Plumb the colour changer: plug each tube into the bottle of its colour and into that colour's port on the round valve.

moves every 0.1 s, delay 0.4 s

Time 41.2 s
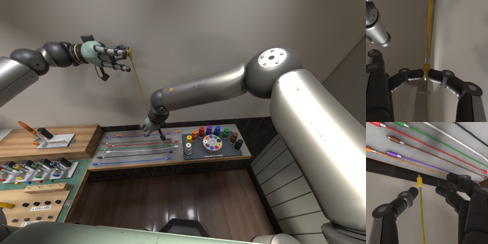C546 R458626361469585542418499442029t500476645i523541647m500523647r477541647e544529311 L451538370599499510490500599005t500510630i523417644m500487631r477423645e364552280

hold
hold
hold
hold
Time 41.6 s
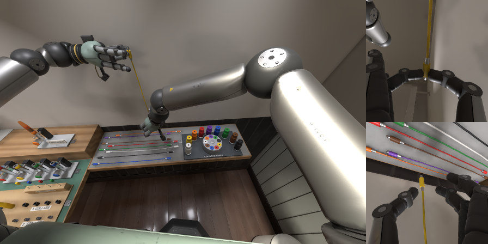C546 R458626361469585542418499442029t500476645i523541647m500523647r477541647e544529311 L451537370599499510490500599005t500510630i523417644m500487631r477423645e364552280

hold
hold
hold
hold
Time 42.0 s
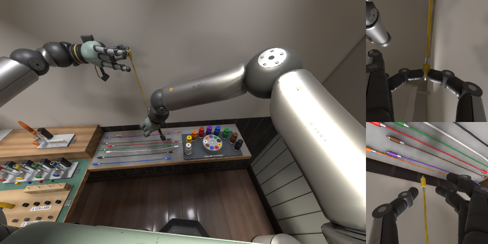C546 R458626361469585542418499442029t500476645i523541647m500523647r477541647e544529311 L451537370599499510490500599005t500510630i523417644m500487631r477423645e364552280

hold
hold
hold
hold
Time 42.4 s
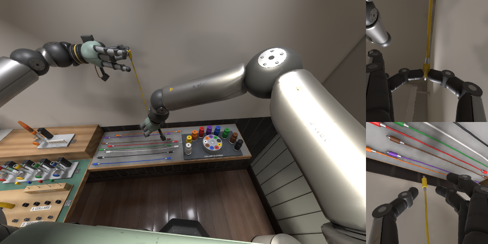C546 R458626361469585542418499442029t500476645i523541647m500523647r477541647e544529311 L451537370599499510490500599005t500510630i523417644m500487631r477423645e364552280

hold
hold
hold
hold
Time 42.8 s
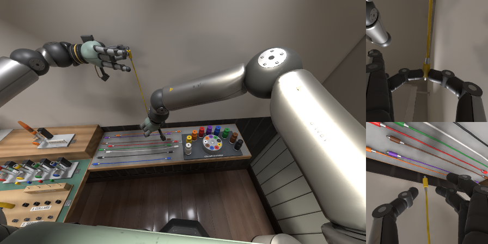C546 R458626361469585542418499442029t500476645i523541647m500523647r477541647e544529311 L451537370599499510490500599005t500510630i523417644m500487631r477423645e364552280

R498502504500500499500
R495505509500500498500
R493508511499500498500e484516501
R492508512499500498500e485521502
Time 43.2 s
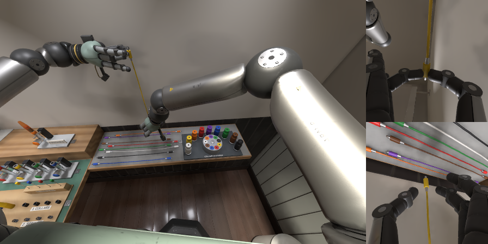C546 R458626361469585542418499442029t500476645i523541647m500523647r477541647e544529311 L451537370599499510490500599005t500510630i523417644m500487631r477423645e364552280

R494507511499500498500e487522502
R496506508e489517501
R498504505500501499500e492514500
R498501502e495512500
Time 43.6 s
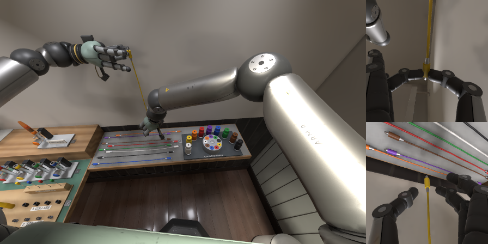C546 R456628365471586542418501442029t500476645i523541647m500523647r477541647e540532311 L451537370599499510490500599005t500510630i523417644m500487631r477423645e364552280

R500500500500500500500e496506500
hold
hold
hold
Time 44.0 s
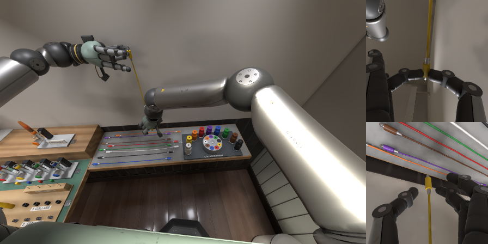C546 R454631369473587541418502442029t500476645i523541647m500523647r477541647e537539312 L452538370599499510490500599005t500510630i523417644m500487631r477423645e364552280

R499498498500500501500
R498498497
R499499497500500501500
hold
hold
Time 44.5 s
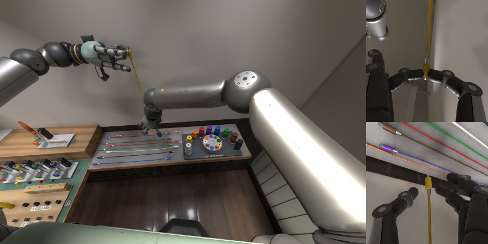C546 R453632369474588540418502443029t500476645i523541647m500523647r477541647e536540312 L452538370599499510490500599005t500510630i523417644m500487631r477423645e364552280

Rt500509500m500491500
Rt500515500m500490500
Rm500489500
Rm500489499
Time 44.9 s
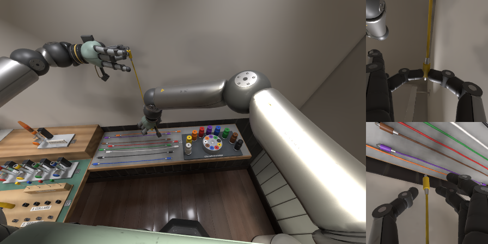C546 R452632369473587540418501443029t500476645i523541647m500523647r477541647e536540312 L452538370599499510490500599005t500510630i523417644m500487631r477423645e364552280

hold
Rt500505499m500489496
Rt500507498
Rt500509497m500490496
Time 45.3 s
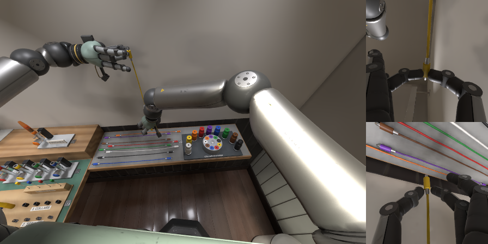C546 R452632369473587540418501443010t500486645i523541647m500514647r477541647e536540312 L452538370599499510490500599005t500510630i523417644m500487631r477423645e364552280

Rt500510496
Rt500511496
hold
Lt500490493i500494496m500513493
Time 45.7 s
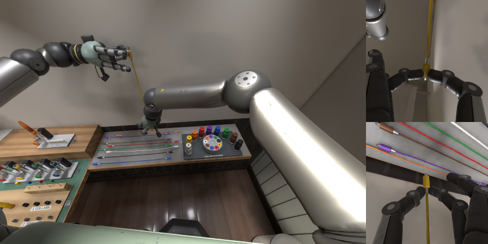C546 R452632369473587540418501443002t500489646i523541647m500509647r477541647e536540312 L452538370599499510490500599005t500510630i523417644m500487631r477423645e364552280

hold
Rt500489500m500509500
Rt500487499m500508499
Rt500489497
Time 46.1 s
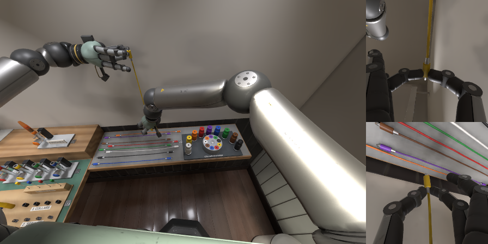C546 R452632369473587540418501443001t500492645i523541647m500511647r477541647e537540312 L452538370599499510490500599005t500510630i523417644m500487631r477423645e364552280

Rt500488499m500507499
R501498499t500495501m500503500
Rt500498502
Rm500499500
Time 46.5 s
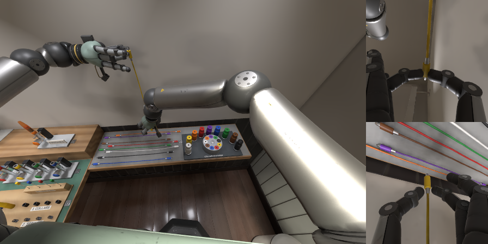C546 R452632369473587540418501443015t500484644i523541647m500517647r477541647e537540312 L452538370599499510490500599005t500510630i523416643m500487631r477423645e364552280

Rm500499500
hold
hold
hold
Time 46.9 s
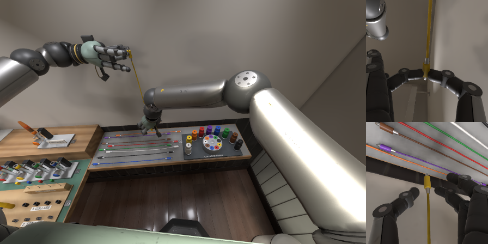C546 R452632369473587540418501443025t500478645i523541647m500521646r477541647e536540312 L452538370599499510490500599005t500510630i523416643m500487631r477423645e364552280

hold
hold
hold
hold
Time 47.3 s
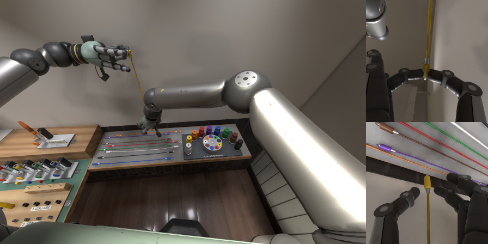C546 R452632369473587540418501443024t500478645i523541647m500520646r477541647e536540312 L452538370599499510490500599005t500510630i523416643m500487631r477423645e364552280

R501499498
R501500497499500499500
hold
R500499498499500500500
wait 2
Rt500509500m500491500
Rt500512500m500490500
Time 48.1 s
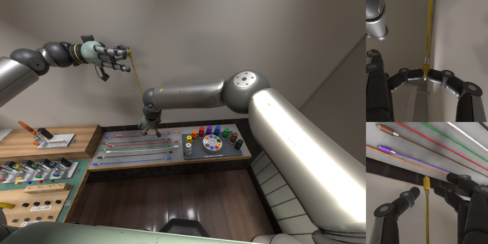C546 R452632368474588539418501443024t500478645i523541647m500520646r477541647e536540312 L452538370599499510490500599005t500510630i523416643m500487631r477423645e364552280

Rm500490500
Rm500492499
Rt500505499m500491498
Rt500507498m500488496
Rt500510497
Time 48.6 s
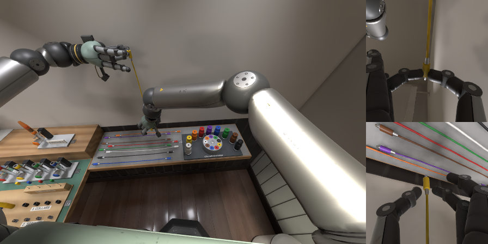C546 R452632368473588539418501443013t500484645i523541647m500514647r477541647e536540312 L452538370599499510490500599005t500510630i523416643m500487631r477423645e364552280

Rt500511497
Rt500505499
R501499499t500500499
Rt500499500
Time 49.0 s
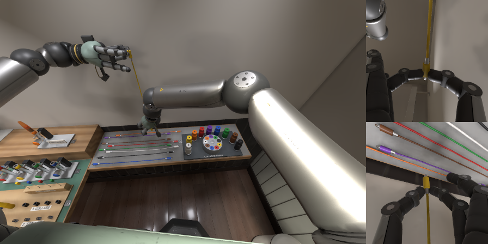C546 R452632368473588539418501443003t500488646i523541647m500509647r477541647e536540312 L452538370599499510490500599005t500510630i523416643m500487631r477423645e364552280

Rt500499500
hold
Rt500498500m500498500
Rt500489499m500509500
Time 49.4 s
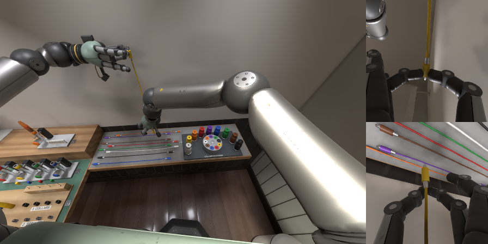C546 R452632369473588539418501443000t500492645i523541647m500506646r477541647e536540312 L452538370599499510490500599005t500510630i523416643m500487631r477423645e364552280

hold
Rm500510501
Rm500510501
Rt500498500
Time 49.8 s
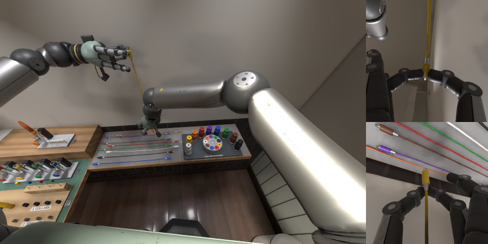C546 R452632369473588539418501443000t500489645i523541647m500504646r477541647e536540312 L452538370599499510490500599005t500510630i523416643m500487631r477423645e364552280

hold
hold
hold
hold
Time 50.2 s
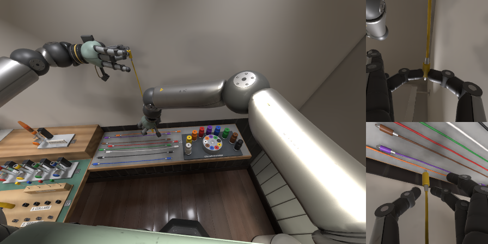C546 R452632369473588539418501443017t500480645i523541647m500515646r477541647e536540312 L452538370599499510490500599005t500510630i523416643m500487631r477423645e364552280

hold
hold
hold
hold
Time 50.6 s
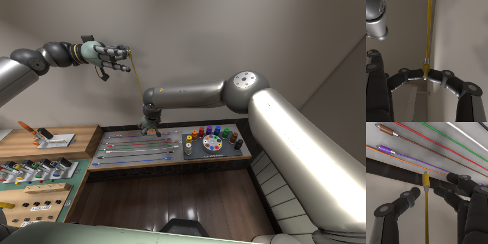C546 R452632369473588539418501443022t500479645i523541647m500519646r477541647e536540312 L452538370599499510490500599005t500510630i523416643m500487631r477423645e364552280

hold
hold
hold
hold
